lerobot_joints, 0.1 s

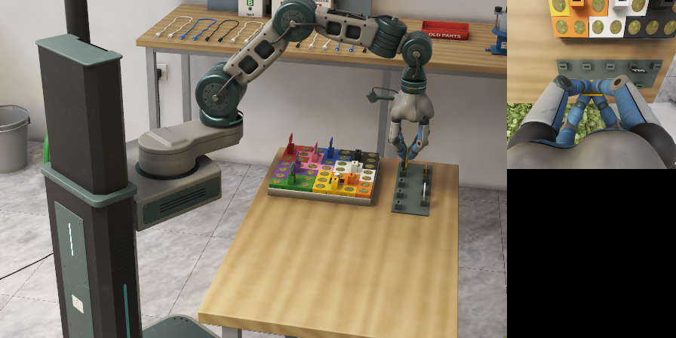R joints 5 49 36 72 0 71 -43, 500 -392 924, 0 0 -100, 98 -18 0, 5, tips 0 -11 157, 12 0 157, 0 12 157, -12 0 158. Torso joints 538. Base. Camera -1010 -1463 1740, 61 66 -43, 73 -68 1
{"j1.pos": 4.9, "j2.pos": 49.1, "j3.pos": 35.9, "j4.pos": 72.4, "j5.pos": -0.4, "j6.pos": 71.4, "j7.pos": -43.1, "grip.pos": 3, "thumb_x.pos": 0.0, "thumb_y.pos": -11.4, "thumb_z.pos": 157.2, "index_x.pos": 11.6, "index_y.pos": 0.0, "index_z.pos": 157.0, "middle_x.pos": 0.0, "middle_y.pos": 12.2, "middle_z.pos": 156.7, "ring_x.pos": -11.7, "ring_y.pos": 0.0, "ring_z.pos": 157.7, "t1.pos": 538.0, "forward.pos": 0.0, "left.pos": 0.0, "turn_left.pos": 0.0}

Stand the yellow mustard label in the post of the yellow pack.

{"j1.pos": -1.8, "j2.pos": 59.3, "j3.pos": 27.9, "j4.pos": 84.8, "j5.pos": 0.1, "j6.pos": 67.5, "j7.pos": -47.0, "grip.pos": 0, "thumb_x.pos": 0.0, "thumb_y.pos": 0.6, "thumb_z.pos": 151.0, "index_x.pos": -4.7, "index_y.pos": 0.0, "index_z.pos": 147.4, "middle_x.pos": 0.0, "middle_y.pos": -4.0, "middle_z.pos": 147.2, "ring_x.pos": 7.3, "ring_y.pos": 0.0, "ring_z.pos": 147.2, "t1.pos": 536.7, "forward.pos": 0.0, "left.pos": 0.0, "turn_left.pos": 0.0}
